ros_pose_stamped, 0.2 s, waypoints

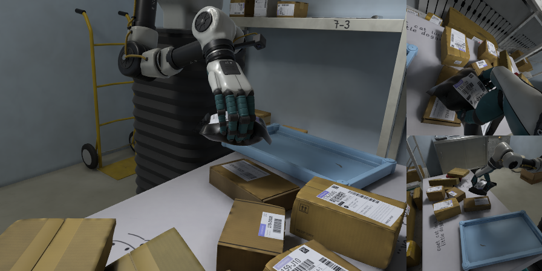R 452 -366 133, 3 -2 -100, 86 -50 4, 59, tips 23 9 126, 19 83 125, 4 84 125, -13 84 122, -27 83 109. Camera 813 -891 332, -61 72 -32, 75 66 3
pose: {position: {x: 0.4521, y: -0.3664, z: 0.1327}, orientation: {x: 0.867, y: 0.497, z: 0.010, w: 0.017}}
gripper: {position: 0.0589}
thumb: {thumb_x: 0.0234, thumb_y: 0.0095, thumb_z: 0.1256}
index: {index_x: 0.0192, index_y: 0.0830, index_z: 0.1254}
middle: {middle_x: 0.0041, middle_y: 0.0838, middle_z: 0.1248}
ring: {ring_x: -0.0131, ring_y: 0.0839, ring_z: 0.1218}
little: {little_x: -0.0274, little_y: 0.0831, little_z: 0.1095}

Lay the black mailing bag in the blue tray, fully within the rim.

pose: {position: {x: 0.4548, y: -0.3301, z: 0.1322}, orientation: {x: 0.790, y: 0.613, z: 0.016, w: 0.017}}
gripper: {position: 0.0375}
thumb: {thumb_x: 0.0165, thumb_y: 0.0227, thumb_z: 0.1237}
index: {index_x: 0.0202, index_y: 0.0720, index_z: 0.1244}
middle: {middle_x: 0.0041, middle_y: 0.0778, middle_z: 0.1248}
ring: {ring_x: -0.0121, ring_y: 0.0779, ring_z: 0.1218}
little: {little_x: -0.0274, little_y: 0.0800, little_z: 0.1095}
